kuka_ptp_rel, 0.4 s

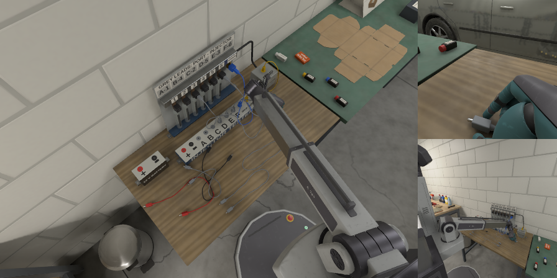R joints 13 72 316 -44 -94 167, 723 -318 794, 18 -54 -82, -95 -31 -1, 9, tips 16 28 121, 15 67 123, 7 36 87, -9 32 79, -19 32 71. Torso joints 696. Base. Camera 240 375 1949, 38 -20 -90, -50 -87 -2

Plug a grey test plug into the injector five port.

PTP_REL {A1 -0.01, A2 -0.05, A3 -0.1, A4 0.01, A5 0.03, A6 0.04}
GRIP(5.0)
SET_thumb({thumb_x -0.4, thumb_y 4.2, thumb_z -0.1})
SET_index({index_x 0.0, index_y -1.3, index_z 0.0})
